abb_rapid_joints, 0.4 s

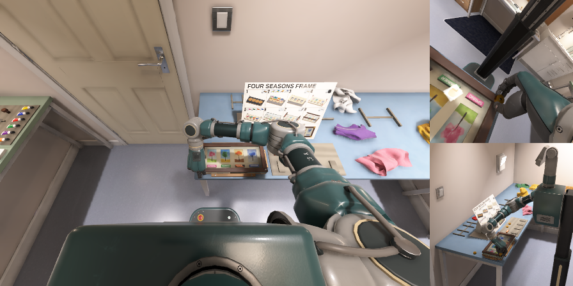R joints 56 13 -92 85 92 -90 -110, 329 60 835, 1 1 -100, -100 -6 -1, 15, tips 16 32 124, 24 61 125, 6 64 125, -10 42 56, -22 42 51. Torso joints 791. Base. Head 0 62. Camera 118 -2 1493, 47 0 -88, 0 -100 0
MoveAbsJ [56.4,12.6,-92.0,85.2,92.5,-90.2,-110.5], vmax, fine, tool0;
g_MoveTo 15.4;
Set_thumb [16.1,31.9,123.8];
Set_index [23.7,60.7,124.7];
Set_middle [6.3,64.1,124.7];
Set_ring [-10.3,42.1,56.3];
Set_little [-21.8,42.0,51.2];
Set_torso [790.7];
Set_base [0.0,0.0,0.0];
Set_head [0.0,61.9];

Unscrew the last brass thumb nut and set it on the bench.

MoveAbsJ [61.3,1.9,-102.4,82.1,86.3,-102.4,-139.4], vmax, fine, tool0;
g_MoveTo 1.7;
Set_thumb [14.1,39.7,121.6];
Set_index [23.5,57.5,123.6];
Set_middle [6.3,60.7,123.5];
Set_ring [-10.4,43.1,56.3];
Set_little [-21.3,41.2,51.4];
Set_base [0.1,0.1,0.0];
